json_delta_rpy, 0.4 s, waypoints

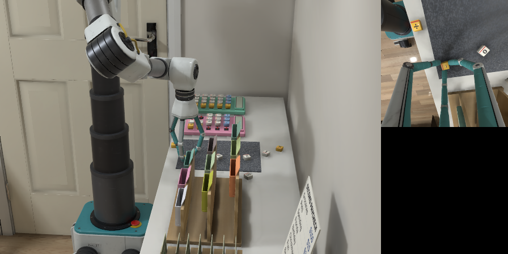R 304 -239 21, 0 0 -100, 78 -63 0, 22, tips 0 -18 199, 16 9 199, -14 8 199. Base. Camera 465 -1842 853, -8 91 -41, 100 9 0

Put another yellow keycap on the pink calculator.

{"arm": {"position": {"x": 23.8, "y": 50.0, "z": 35.0}, "rotation": {"roll": 0.1, "pitch": 0.0, "yaw": -1.0}, "grip": 0.04, "thumb": {"thumb_x": 0.0, "thumb_y": 3.1, "thumb_z": -0.8}, "index": {"index_x": -3.0, "index_y": -1.0, "index_z": -0.9}, "middle": {"middle_x": 3.2, "middle_y": -1.6, "middle_z": -1.1}}, "base": {"forward": 0.2, "left": 0.1, "turn_left": 0.0}}
